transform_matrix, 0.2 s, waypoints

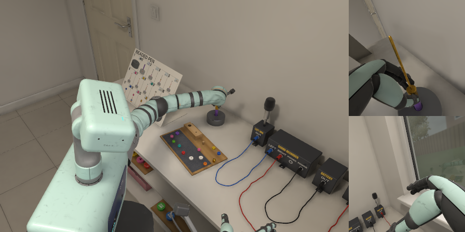R 435 -111 437, 36 82 -44, 93 -30 21, 81, tips 13 -10 103, 18 89 104, 3 90 105. L 411 776 105, 36 31 -88, 65 -76 0, 18, tips 12 -23 105, 20 -54 106, 5 -54 105. Base. Camera 318 -456 981, -8 78 -62, 99 10 0
right matrix: -0.041 0.931 0.362 0.435 0.491 -0.297 0.819 -0.111 0.870 0.211 -0.445 0.437; gripper: 0.081; thumb: 0.013 -0.010 0.103; index: 0.018 0.089 0.104; middle: 0.003 0.090 0.105
left matrix: 0.670 0.649 0.362 0.411 0.571 -0.761 0.307 0.776 0.474 0.001 -0.880 0.105; gripper: 0.018; thumb: 0.012 -0.023 0.105; index: 0.020 -0.054 0.106; middle: 0.005 -0.054 0.105
base: 0.000 0.000 0.000

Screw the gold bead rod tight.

right matrix: -0.039 0.930 0.364 0.434 0.491 -0.300 0.818 -0.111 0.870 0.211 -0.445 0.438
left matrix: 0.660 0.663 0.353 0.411 0.585 -0.748 0.313 0.775 0.472 0.000 -0.882 0.104; gripper: 0.000; thumb: 0.013 -0.033 0.103; index: 0.020 -0.047 0.105; middle: 0.005 -0.048 0.105
base: 0.000 0.000 -0.001
